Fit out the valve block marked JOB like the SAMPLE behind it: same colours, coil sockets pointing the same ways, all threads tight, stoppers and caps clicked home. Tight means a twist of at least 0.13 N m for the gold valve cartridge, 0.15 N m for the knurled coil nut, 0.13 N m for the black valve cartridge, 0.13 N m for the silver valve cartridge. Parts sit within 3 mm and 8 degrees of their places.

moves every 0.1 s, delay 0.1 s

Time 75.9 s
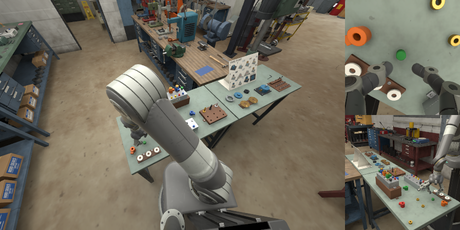C554 R445695340502600504542496591033t500471676i530624657m500527678r470625657e480543297

hold
hold
R500505500
R500510500
R500517501
R500521501
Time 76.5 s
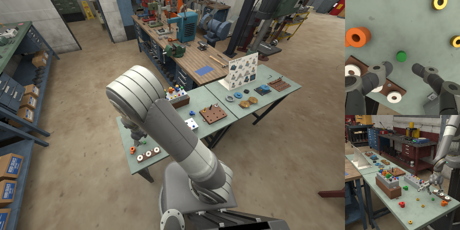C554 R445697340502600504541496591033t500471676i530625657m500527678r470625657e479544298

R500522500
R500520499
R500514499
R500507500
R501503501
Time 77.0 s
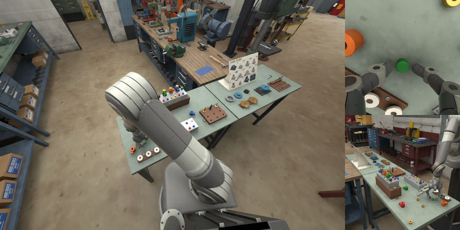C554 R445707340502600504541496591033t500471676i530625657m500527678r470625657e474551303

hold
hold
hold
R500500500t500505500m500494500
R500499500
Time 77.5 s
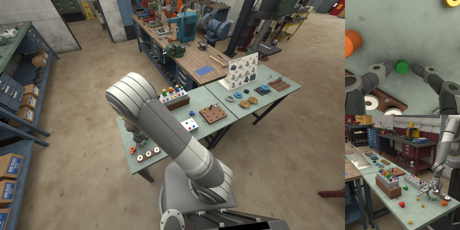C554 R445708341502600504542496591033t500471676i530625657m500527678r470625657e474551303

Rt500505500m500494500
Rt500505500m500494500
Rt500505500m500494500
R500500500500499500500t500501500m500498499
Rt500507498i500497503m500488495r500497503
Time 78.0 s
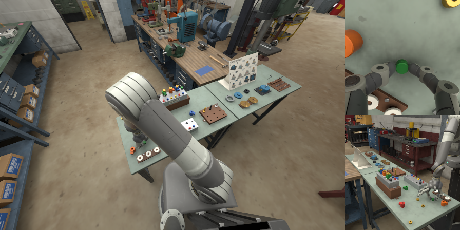C554 R445708341502600504541496591020t500477676i530625657m500520679r470625657e474551303

R500499500t500514494i500493506m500477489r500493506
R500494500t500519492i500493506m500471486r500493506
R502487500i500492506r500492506
R506475502i500492506r500492506
R511465505i500492506r500492506
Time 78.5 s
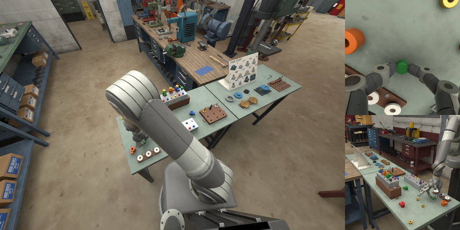C554 R445704341502600504541496591017t500478675i530616664m500518677r470616664e476549302

R524462510i500492505r500492505
R537464517500501499500i500492505r500492505
R546473522i500492505r500493504
R551483523499501500500i500492505r500492504
R553490524499502500500
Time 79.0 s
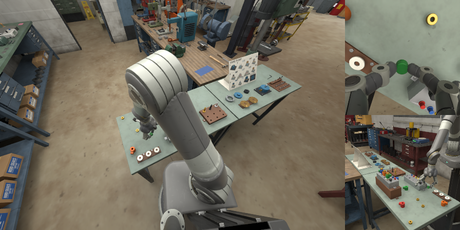C554 R463686349501600504542496591017t500478675i530604672m500518677r470604672e492536299

R554493525500502499500i500497501r500494503
R554494525r500494503
R554495524500501499500i500499500
R554494525500502500500i500497501
R554494525500502500500i500496502
